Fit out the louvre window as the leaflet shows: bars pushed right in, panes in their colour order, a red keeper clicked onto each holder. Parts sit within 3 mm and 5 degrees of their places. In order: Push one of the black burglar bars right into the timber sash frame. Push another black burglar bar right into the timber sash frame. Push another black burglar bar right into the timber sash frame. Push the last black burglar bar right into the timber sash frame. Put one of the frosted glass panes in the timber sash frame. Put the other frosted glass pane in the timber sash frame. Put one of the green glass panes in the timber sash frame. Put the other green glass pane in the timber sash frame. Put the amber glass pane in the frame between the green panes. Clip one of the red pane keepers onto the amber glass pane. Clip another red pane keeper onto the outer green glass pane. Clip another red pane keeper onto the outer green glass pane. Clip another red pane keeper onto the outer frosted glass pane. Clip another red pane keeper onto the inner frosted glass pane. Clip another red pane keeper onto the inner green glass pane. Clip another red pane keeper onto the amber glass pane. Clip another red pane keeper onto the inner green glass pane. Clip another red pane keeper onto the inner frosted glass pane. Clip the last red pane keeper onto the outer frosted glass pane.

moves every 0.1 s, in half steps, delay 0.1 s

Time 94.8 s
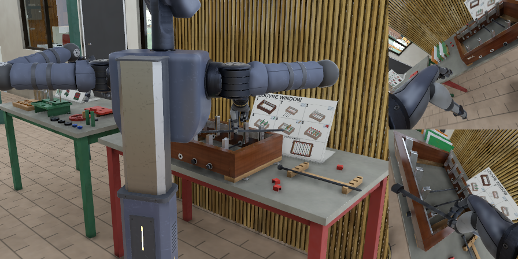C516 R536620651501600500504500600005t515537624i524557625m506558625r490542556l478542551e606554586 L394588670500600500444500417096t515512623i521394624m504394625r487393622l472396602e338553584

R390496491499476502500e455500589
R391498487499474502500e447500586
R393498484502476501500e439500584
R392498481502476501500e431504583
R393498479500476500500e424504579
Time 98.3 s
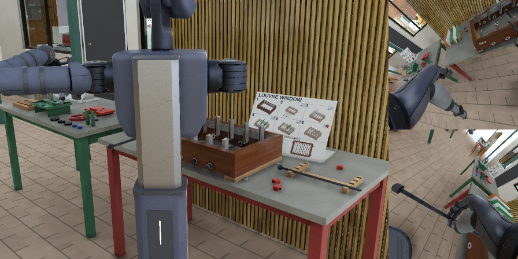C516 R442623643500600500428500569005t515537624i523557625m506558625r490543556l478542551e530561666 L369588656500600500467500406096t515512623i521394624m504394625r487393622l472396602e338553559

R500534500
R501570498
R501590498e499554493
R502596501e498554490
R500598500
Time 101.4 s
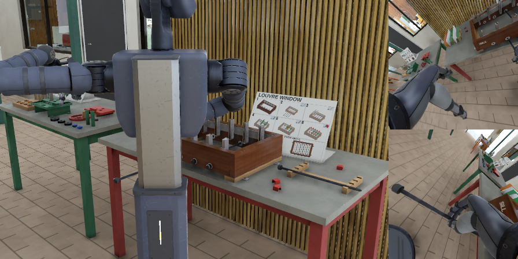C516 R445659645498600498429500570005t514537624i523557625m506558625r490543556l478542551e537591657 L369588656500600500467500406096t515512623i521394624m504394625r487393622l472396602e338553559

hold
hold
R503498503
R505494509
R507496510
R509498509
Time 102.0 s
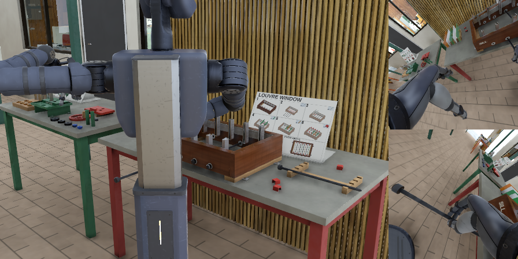C516 R445659646498600498429500570005t514537624i523557625m506558625r490543556l478542551e538591657 L369588656500600500467500406096t515512623i521394624m504394625r487393622l472396602e338553559

R509500509
R509500509
hold
hold
hold
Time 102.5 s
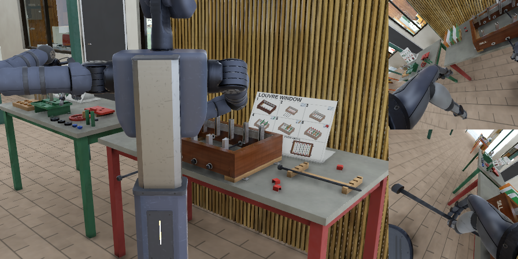C516 R447659648498600498429500570005t514537624i523557625m506558625r490543556l478542551e540590657 L369588656500600500467500406096t515512623i521394624m504394625r487393622l472396602e338553559

R508502512
R517504525503502499500e515484505
R529504538e526476505
R538502542500502500500
R545500550
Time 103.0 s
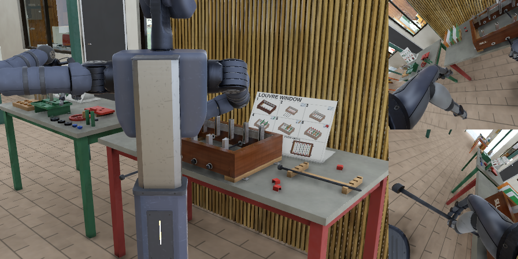C516 R451659653499600499429500571005t514537624i523557625m506558625r490543556l478542551e543587657 L369588656500600500467500406096t515512623i521394624m504394625r487393622l472396602e338553559

R551500552
R553500553
R551502552e543464498
R546502548e536462499
R537500539
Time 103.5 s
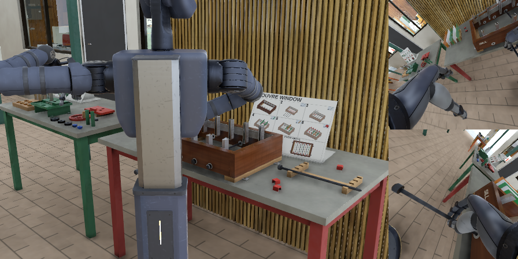C516 R464659666498600499430500571005t514537624i523557625m506558625r490543556l478542551e556580656 L369588656500600500467500406096t515512623i521394624m504394625r487393622l472396602e338554559

R521500521
R508500506
hold
hold
hold
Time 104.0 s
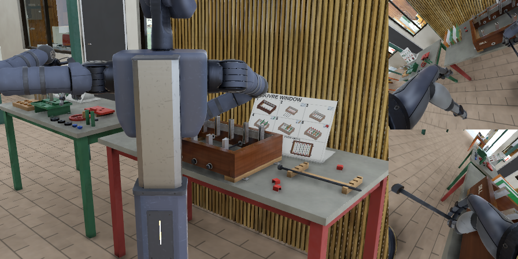C516 R469659672498600499430500571005t514537624i523557625m506558625r490543556l478542551e560577656 L369588656500600500467500406096t515512623i521394624m504394625r487393622l472396602e338553559

hold
R500502500t501507498i499496499m500497499
Rt501500500i500499500m500499500
Rt500499500i500501500m500502500
Rt500498500i500503500m500503500
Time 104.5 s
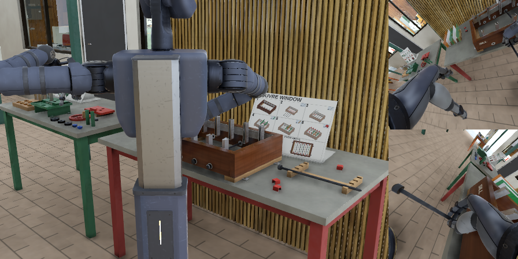C516 R469659672498600499430500571006t515536625i523557626m506558625r490543556l478542551e560577656 L369588656500600500467500406096t515512623i521394624m504394625r487393622l472396602e338553559

Rt500493500i500507500m500506500r500499501l500499501
Rt500493500i500506500r500498504
Rr500499503l501498505
Rr500499507l500499504
Rm500501500r500499505l501498504
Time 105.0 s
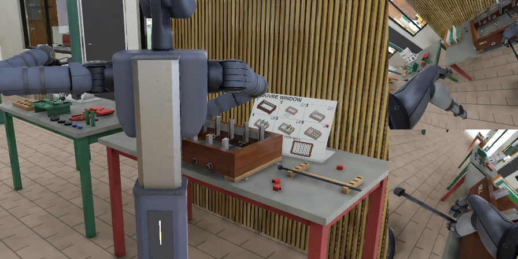C516 R469659672498600499430500571019t515530624i523563625m506563625r490541559l478540553e560577656 L369588656500600500467500406096t515512623i521394624m504394625r487393622l472396602e338553559

Rr500499505l501498503
R500486500t500501500i500499500m500499500l501499503
R500454500m500499500
R500426500
R500410500l500501501e511428509
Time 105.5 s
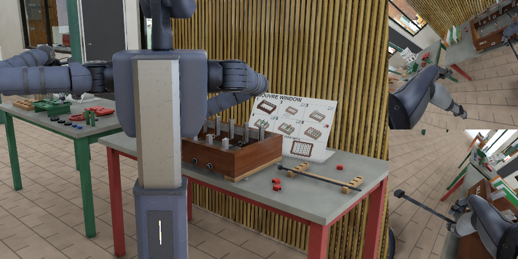C516 R469654672498600499430500571018t515530624i523563625m506563625r490540566l479538558e561574656 L369588657500600500467500406096t515512623i521394624m504394625r487393622l472396602e338553559

R509408509501500498500e517416506
R526412525e524414496
R542428543502498496500
R556446556503498495500
R563460564504498495500
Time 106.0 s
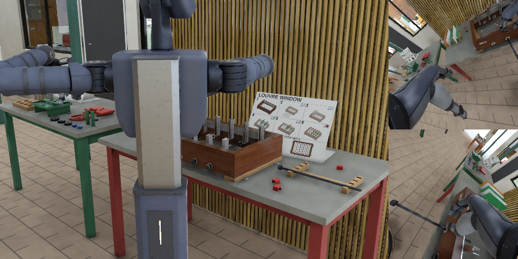C516 R474631677500600500429500571018t515530624i523563625m506563625r490540566l479539559e567554656 L369588656500600500467500406096t515512623i521394624m504394625r487393622l472396602e338553559

R564466567503498497500
R568472568504498495500e530450474
R567478570504498495500
R557508559504498495500
R539554540
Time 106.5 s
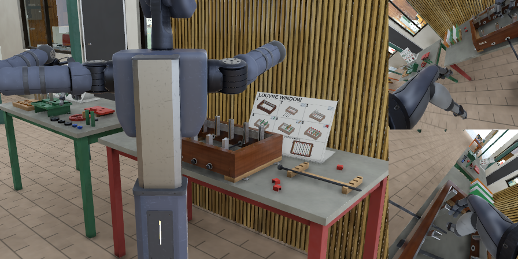C516 R492622696504600504428500570018t515530624i523563625m506563625r490540566l479539559e576542649 L369588656500600500467500406096t515512623i521394624m504394625r487393622l472396602e338553559

R521590521
R507602508
R500592500e491554511
R499572497
R499546497
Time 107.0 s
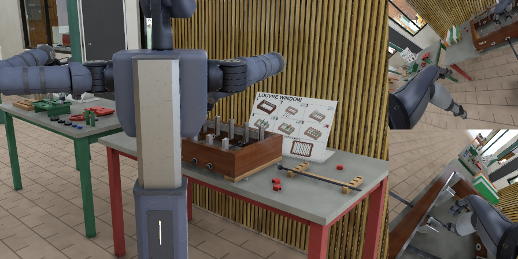C516 R497642701505600505428500569018t515530624i523563625m506563625r490540566l479539559e575555651 L369588657500600500467500406096t515512623i521394624m504394625r487393622l472396602e338553559

R500522500
hold
hold
hold
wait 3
R503524499
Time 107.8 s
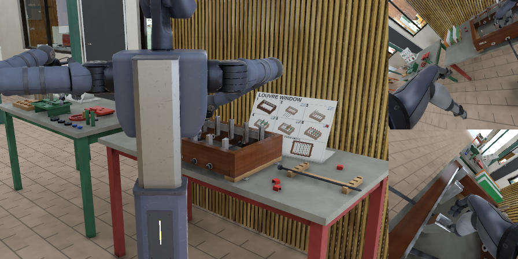C516 R497648701505600505428500569018t515530624i523563625m506563625r490540566l479539559e574559651 L369588656500600500467500406096t515512623i521394624m504394625r487393622l472396602e338553559

R503546499500502500500
R501550498
R500538500
R500522500
hold
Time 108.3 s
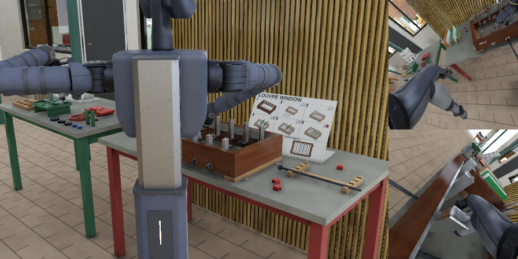C516 R498657701505600505428500570018t515530624i523563625m506563625r490540566l479539559e573566651 L369588657500600500467500406096t515512623i521394624m504394625r487393622l472396602e338553559

hold
Rt500504500i500496500m500497500
R500502500t500505500i500495500m500496500
Rt500505500i500495500m500496500
Rt500505500i500494500m500496500
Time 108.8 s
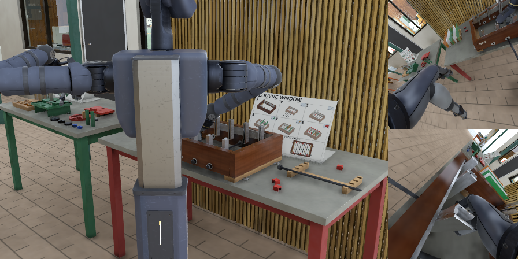C516 R498657701505600505428500570012t515533624i523560626m506561625r490540566l479539559e573567651 L369588656500600500467500406096t515512623i521394624m504394625r487393622l472396602e338553559

Rt500505500i500494500m500496500
Rt501500500i500499500m500496501
Rt500503499i500496499m501500500
Rt501511496i499493497m500498498r500500499l500500499
Rt502518493i498490496m499494496r500500497l500500497
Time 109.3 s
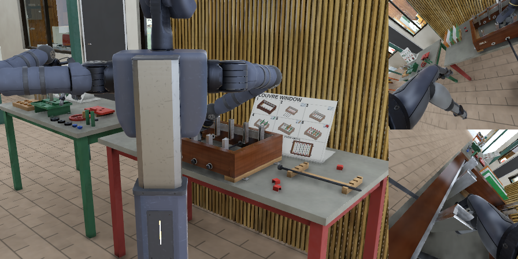C516 R497657701505600505428500570007t515535625i524557626m507557626r490540566l479539559e573567651 L369588656500600500467500406096t515512623i521394624m504394625r487393622l472396602e338553559

Rt502522491i497488495m499491495
Rt502521492m499492496r500500497l501500497
Rt502520493i497487495r500500497l501501498
Rl501501498
Rr500500497l500500498
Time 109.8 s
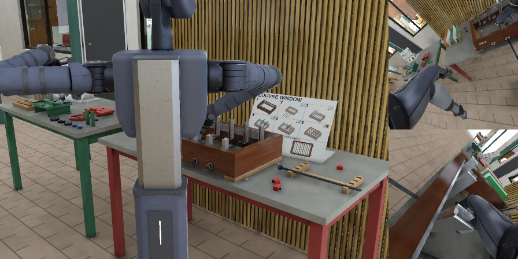C516 R497657701505600505428500570004t515537624i524556626m506557624r490540561l479540555e573567651 L369588656500600500467500406096t515512623i521394624m504394625r487393622l472396602e338553559

hold
R502504501r500501497l500500498
R507510508494498504500
R516514518489498510500
R527512532r499501499l500501499
R536506541e489468510
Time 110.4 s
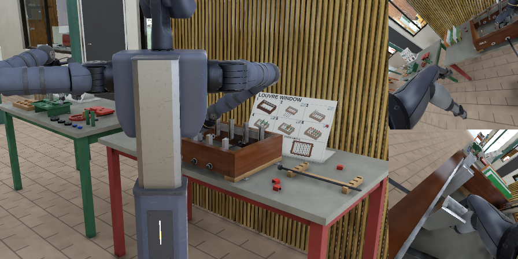C516 R499659703501600500428500569004t515537624i524556626m505556624r491541557l479540552e571564653 L369588656500600500467500406096t515512623i521394624m504394625r487393622l472396602e338553559

R540504543e486474511
R543504542r500501499l500501499e493486506
R537502539e510512493
R531504532t502515495i498490497m500494498
R520504518t501505498i499497499m500498499
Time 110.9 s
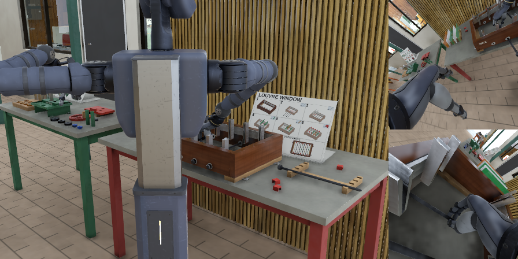C516 R509659714501600500428500569004t515537624i524556626m505556624r490542556l478542551e570561654 L369588656500600500467500406096t515512623i521394624m504394625r487393622l472396602e338554559

Rt500499500i500501500m500501500r500499501l500499501
Rt500498500i500502500m500502500
R499502502t500497500i500503500m500504500
Rt500496500i500504500m500504500
Rt500496499i500505499m500504500r500499502l500500502
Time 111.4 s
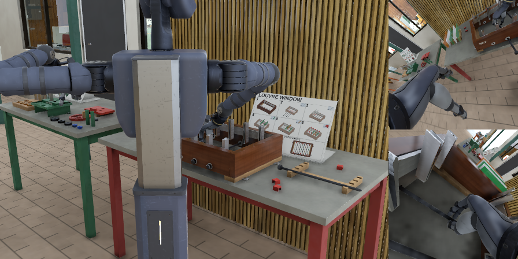C516 R511659716501600500428500569011t515534625i524559626m506560625r490541557l478541552e571564653 L369588656500600500467500406096t515512623i521394624m504394625r487393622l472396602e338554559

Rt500498500r500499506l501499503
hold
Rl501498503
R497502497m501500501r500500502l501498503
R482502481i500499500r500500502e503496499
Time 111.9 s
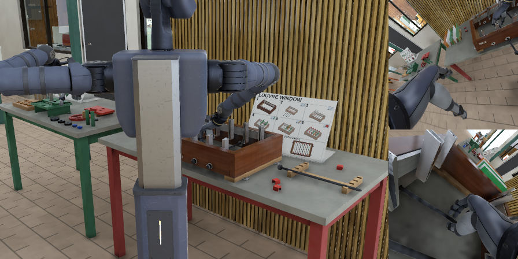C516 R511659716501600500428500569017t515531625i524563625m506563625r490540563l479539556e571564653 L369588656500600500467500406096t515512623i521394624m504394625r487393622l472396602e338554559

R465502462499498502500r500500502l500500502e506502496
R455504450r500500502e510514492
R453504450500500500500e512526488
R456502456l500501501e509526489
R466502464e505516494
